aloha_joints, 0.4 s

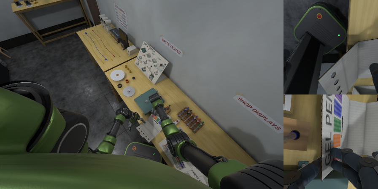R joints -31 15 64 -23 -74 -123, 456 -11 85, -36 -1 -93, -85 40 33, 0, tips 0 -9 146, 12 7 146, -12 7 147. L joints 1 -17 92 47 -68 121, 307 118 67, -28 -24 -93, 64 -76 0, 126, tips 0 75 145, 12 -74 147, -12 -74 147. Torso joints 831. Base. Camera 97 18 1020, 48 13 -87, 26 -97 0
[0.022, -0.303, 1.597, 0.823, -1.191, 2.109, 1.00, 0.000, 0.075, 0.145, 0.012, -0.074, 0.147, -0.012, -0.074, 0.147, -0.545, 0.263, 1.109, -0.394, -1.292, -2.142, 0.00, 0.000, -0.009, 0.146, 0.012, 0.007, 0.146, -0.012, 0.007, 0.147, 0.831, 0.000, 0.000, 0.000]

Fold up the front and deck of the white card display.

[0.022, -0.303, 1.597, 0.823, -1.191, 2.109, 1.00, 0.000, 0.075, 0.146, 0.012, -0.074, 0.147, -0.012, -0.074, 0.147, -0.507, 0.248, 1.106, -0.372, -1.297, -2.113, 0.03, 0.000, -0.012, 0.146, 0.012, 0.010, 0.146, -0.012, 0.011, 0.147, 0.831, 0.000, 0.000, 0.000]
